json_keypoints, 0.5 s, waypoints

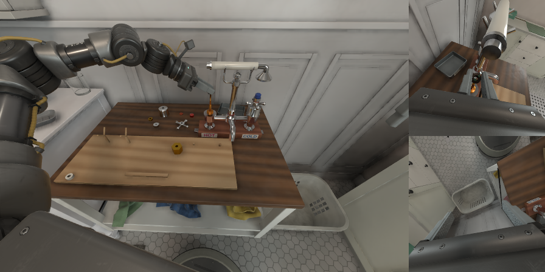R 475 -360 270, 0 0 -100, 0 100 0, 110. L 623 140 210, 33 -77 -55, -92 -40 1, 20. Base. Head 16 44. Camera 132 23 459, 69 20 -70, 27 -96 0
{"right": {"points": [474.8, -360.2, 390.3, 474.8, -424.9, 270.1, 474.8, -294.9, 270.5]}, "left": {"points": [584.1, 232.7, 276.5, 604.6, 132.5, 210.7, 641.5, 148.5, 210.2]}, "base": [0.0, 0.0, 0.000], "head": [0.279, 0.771]}

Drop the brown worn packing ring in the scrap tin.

{"right": {"points": [472.2, -360.3, 391.1, 472.6, -424.9, 270.9, 472.6, -294.9, 271.3]}, "left": {"points": [583.4, 233.8, 290.6, 610.1, 135.0, 226.4, 636.1, 146.0, 226.4]}, "base": [-0.1, 0.0, 0.001], "head": [0.273, 0.770]}
